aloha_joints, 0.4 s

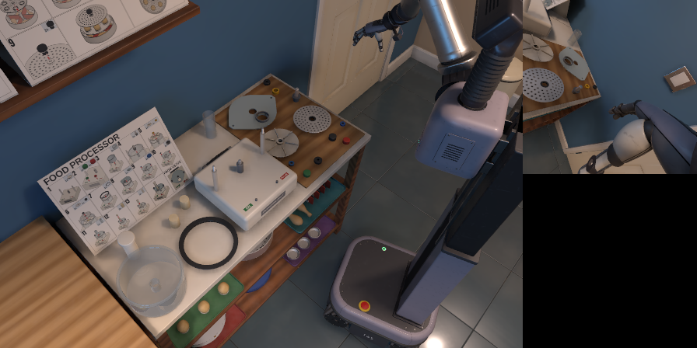R joints 142 14 -54 110 -89 48 55, 400 -455 279, 3 -7 -100, 100 4 2, 81, tips 13 -11 103, 20 89 104, 5 90 105, -9 34 56. Torso joints 845. Base. Camera 181 923 1257, 26 -55 -80, -90 -43 0
[2.473, 0.246, -0.950, 1.917, -1.547, 0.831, 0.963, 1.00, 0.013, -0.011, 0.103, 0.020, 0.089, 0.104, 0.005, 0.090, 0.105, -0.009, 0.034, 0.056, 0.845, 0.000, 0.000, 0.000]

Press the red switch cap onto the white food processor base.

[2.521, 0.522, -0.716, 2.026, -1.324, 0.504, 0.338, 1.00, 0.013, -0.010, 0.103, 0.020, 0.089, 0.104, 0.005, 0.090, 0.105, -0.009, 0.033, 0.055, 0.845, 0.000, 0.000, 0.000]
